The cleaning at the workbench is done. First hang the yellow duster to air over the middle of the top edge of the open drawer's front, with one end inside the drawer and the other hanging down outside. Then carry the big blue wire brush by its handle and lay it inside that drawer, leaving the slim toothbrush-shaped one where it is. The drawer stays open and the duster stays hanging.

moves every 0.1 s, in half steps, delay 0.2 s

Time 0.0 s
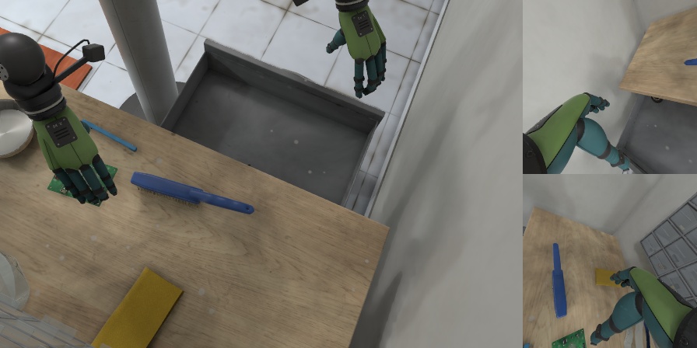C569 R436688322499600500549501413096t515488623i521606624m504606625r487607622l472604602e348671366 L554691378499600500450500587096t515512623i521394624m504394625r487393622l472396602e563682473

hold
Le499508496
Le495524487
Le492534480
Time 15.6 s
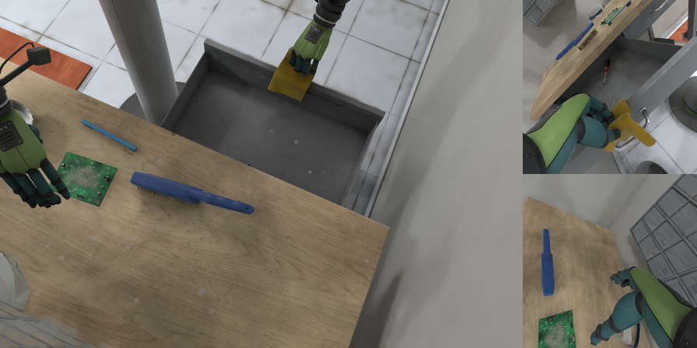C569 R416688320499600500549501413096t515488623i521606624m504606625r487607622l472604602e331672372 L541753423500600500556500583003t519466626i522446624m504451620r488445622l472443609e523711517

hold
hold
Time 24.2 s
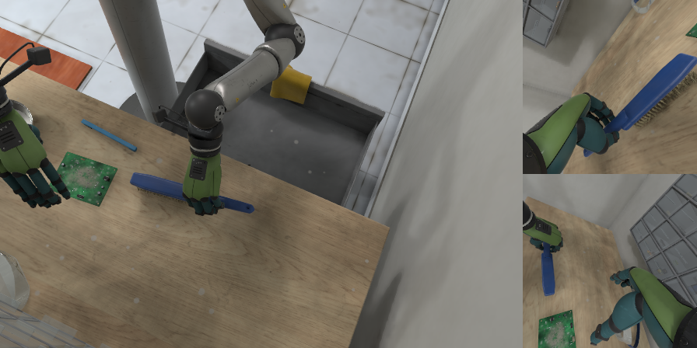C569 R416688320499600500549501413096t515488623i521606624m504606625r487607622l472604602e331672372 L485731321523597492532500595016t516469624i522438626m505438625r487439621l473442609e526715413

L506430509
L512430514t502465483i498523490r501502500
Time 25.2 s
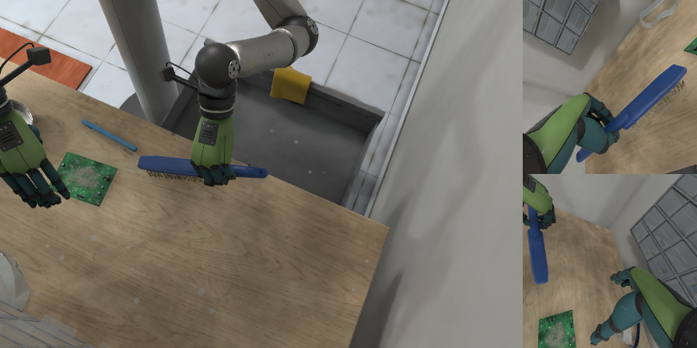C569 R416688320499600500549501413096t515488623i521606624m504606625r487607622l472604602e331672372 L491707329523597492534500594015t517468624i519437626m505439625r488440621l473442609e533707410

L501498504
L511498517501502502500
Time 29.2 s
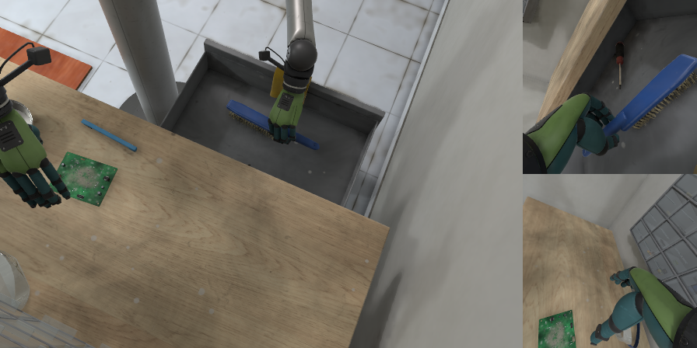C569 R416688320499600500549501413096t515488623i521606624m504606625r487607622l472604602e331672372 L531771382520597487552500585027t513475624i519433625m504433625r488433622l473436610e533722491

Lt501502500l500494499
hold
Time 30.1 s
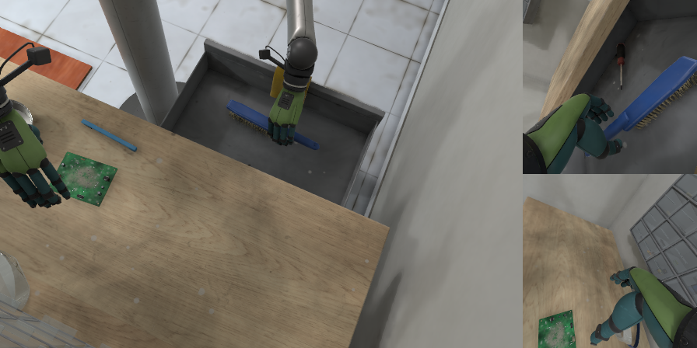C569 R416688320499600500549501413096t515488623i521606624m504606625r487607622l472604602e331672372 L531768382520597487552500585044t515483624i521424625m504424625r488423622l473421609e533721491

L500430500
L502418499
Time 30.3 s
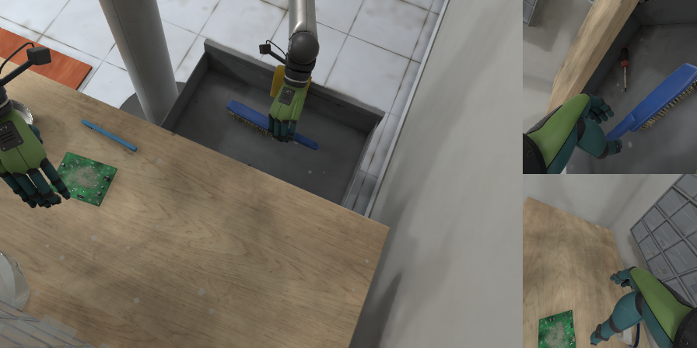C569 R416688320499600500549501413096t515488623i521606624m504606625r487607622l472604602e331672372 L531762382520597487552500585044t515483624i521424625m504424625r488423622l473421609e535720491

L502412499
L500412500
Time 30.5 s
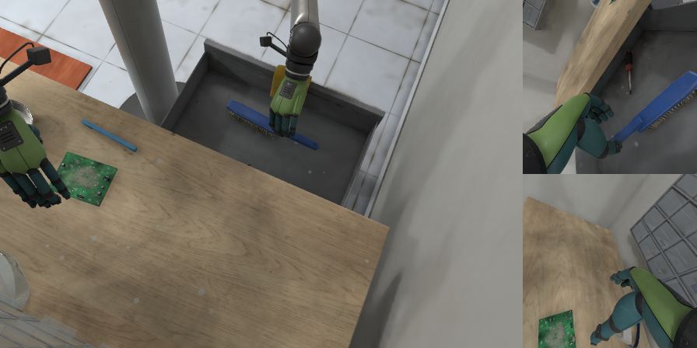C569 R416688320499600500549501413096t515488623i521606624m504606625r487607622l472604602e331672372 L531754382520597487552500585044t515483624i521424625m504424625r488423622l473421609e537719491

L500422500
L502434499
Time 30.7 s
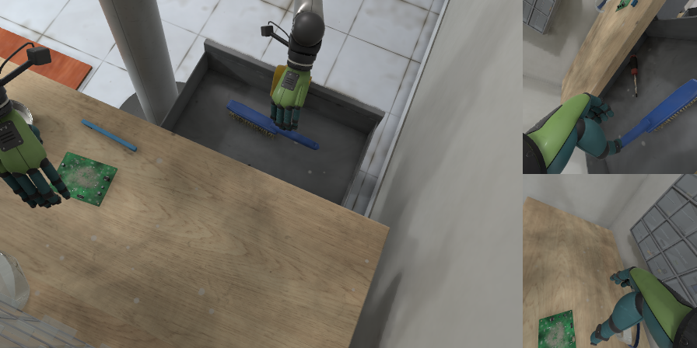C569 R416688320499600500549501413096t515488623i521606624m504606625r487607622l472604602e331672372 L531744382520597487552500585044t515483624i521424625m504424625r488423622l473421609e540716490

L502450499
L500464500
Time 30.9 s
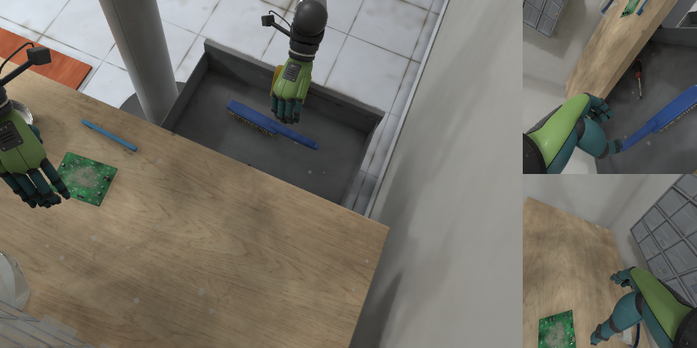C569 R416688320499600500549501413096t515488623i521606624m504606625r487607622l472604602e331672372 L531736382520597487552500585044t515483624i521424625m504424625r488423622l473421609e543713488

L500480500
hold
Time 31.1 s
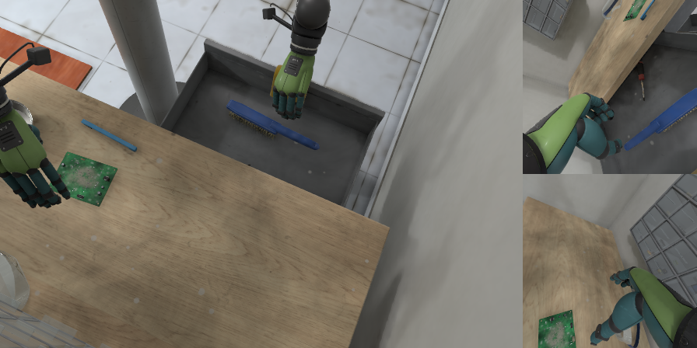C569 R416688320499600500549501413096t515488623i521606624m504606625r487607622l472604602e331672372 L531731382520597487552500585044t515483624i521424625m504424625r488423622l473421609e545711486

hold
hold
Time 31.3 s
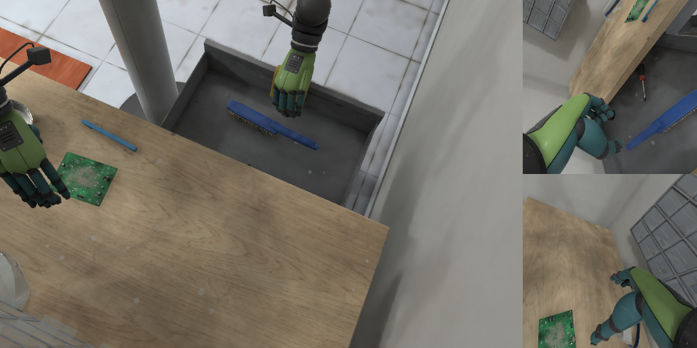C569 R416688320499600500549501413096t515488623i521606624m504606625r487607622l472604602e331672372 L531729382520597487552500585044t515483624i521424625m504424625r488423622l473421609e546710486

hold
hold
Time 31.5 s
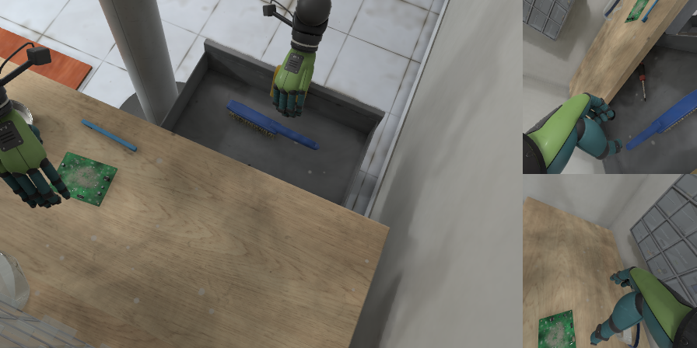C569 R416688320499600500549501413096t515488623i521606624m504606625r487607622l472604602e331672372 L531729382520597487552500585044t515483624i521424625m504424625r488423622l473421609e546710486

hold
hold
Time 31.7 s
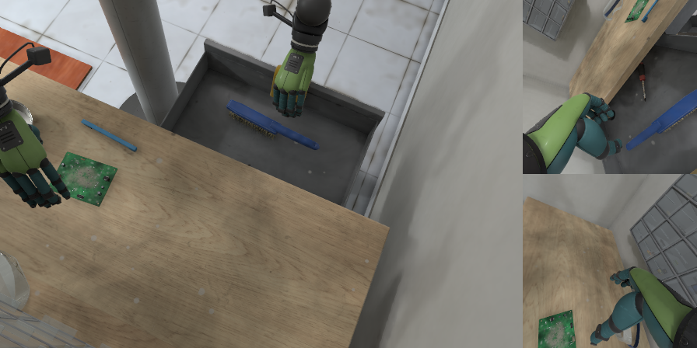C569 R416688320499600500549501413096t515488623i521606624m504606625r487607622l472604602e331672372 L531729382520597487552500585044t515483624i521424625m504424625r488423622l473421609e546710486

hold
hold
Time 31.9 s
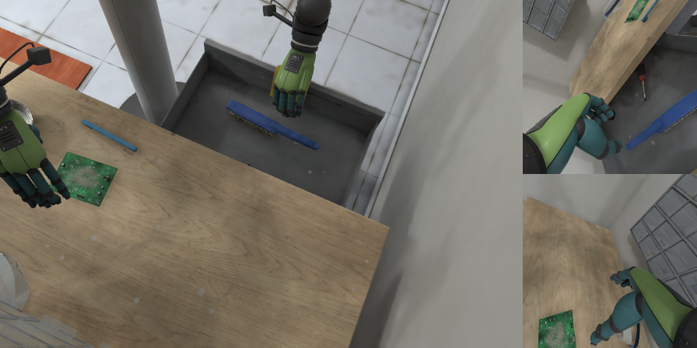C569 R416688320499600500549501413096t515488623i521606624m504606625r487607622l472604602e331672372 L531729382520597487552500585044t515483624i521424625m504424625r488423622l473421609e546710486

hold
hold
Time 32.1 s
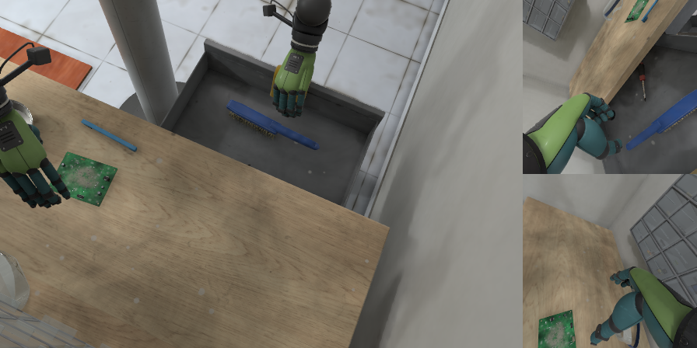C569 R416688320499600500549501413096t515488623i521606624m504606625r487607622l472604602e331672372 L531729382520597487552500585044t515483624i521424625m504424625r488423622l473421609e546710486

done
